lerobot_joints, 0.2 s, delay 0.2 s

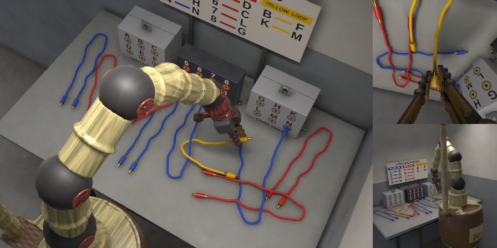R joints 13 11 36 97 -42 27 85, 584 -214 148, 18 -36 -92, 88 47 -1, 15. Torso joints 257. Base. Camera -112 -385 1450, 44 23 -87, 50 -86 2
{"j1.pos": 13.1, "j2.pos": 10.8, "j3.pos": 35.7, "j4.pos": 96.8, "j5.pos": -42.1, "j6.pos": 26.9, "j7.pos": 85.3, "grip.pos": 11, "t1.pos": 257.2, "forward.pos": 0.0, "left.pos": 0.0, "turn_left.pos": 0.0}

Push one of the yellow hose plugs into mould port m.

{"j1.pos": 19.3, "j2.pos": 17.9, "j3.pos": 23.9, "j4.pos": 102.1, "j5.pos": -29.0, "j6.pos": 13.0, "j7.pos": 41.9, "grip.pos": 0, "t1.pos": 257.2, "forward.pos": 0.2, "left.pos": 0.0, "turn_left.pos": 0.0}
